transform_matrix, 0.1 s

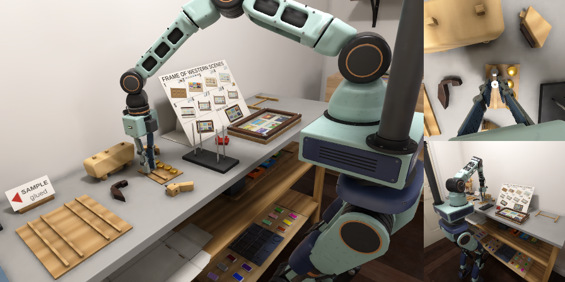R 555 293 31, 0 0 -100, 21 -98 0, 18. Base. Camera -167 747 477, 63 -66 -41, -74 -66 -6
matrix: 0.978 0.207 -0.002 0.555 0.207 -0.978 -0.003 0.293 -0.003 0.002 -1.000 0.031; gripper: 0.018
base: 0.000 0.000 0.000

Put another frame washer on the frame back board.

matrix: 0.978 0.207 -0.002 0.555 0.207 -0.978 -0.002 0.293 -0.002 0.002 -1.000 0.037; gripper: 0.000
